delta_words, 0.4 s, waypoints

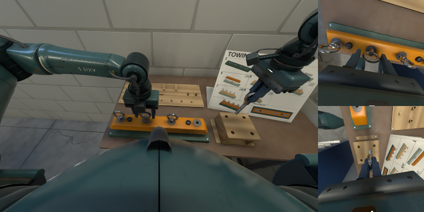R 323 271 251, 1 100 0, -8 0 100, 9. L -57 361 236, 0 100 0, 100 0 -8, 58. Base. Head 0 52. Camera 1336, 0 79 62, 100 0 0

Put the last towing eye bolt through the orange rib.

R left 96 up 3 near 16 ccw 11 tipleft 1 close 9 L near 1 ccw 53 close 41 B500500500 E501500
